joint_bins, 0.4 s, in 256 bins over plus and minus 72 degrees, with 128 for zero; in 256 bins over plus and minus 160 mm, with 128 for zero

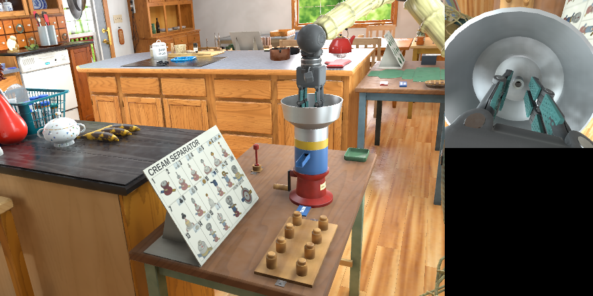R joints 141 31 55 117 -52 -71 -18, 590 -52 312, 0 0 -100, 100 -9 0, 35. Torso joints 528. Base. Camera 206 1205 668, 47 -82 -34, -88 -48 -7

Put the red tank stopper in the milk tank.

131 130 132 115 134 114 116 83 127 128 128 128
